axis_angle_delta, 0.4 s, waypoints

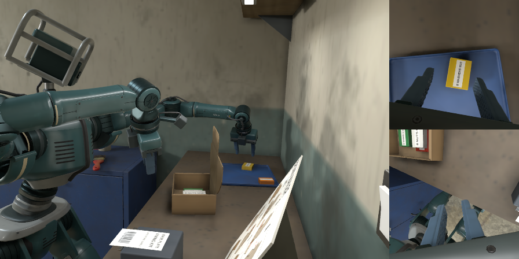R 411 -86 1101, -13 41 -90, 60 -69 -40, 24. L 533 625 983, 1 47 -88, 100 -4 -1, 61. Base. Camera 789 -845 1352, -32 93 -18, 95 32 3

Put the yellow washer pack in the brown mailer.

right position: 0.0 0.0 0.0; rotation: 0.97 0.19 0.15 0.1
left position: 1.1 0.9 -0.2; rotation: 0.48 -0.51 0.72 2.9
base: 0.0 0.0 0.0
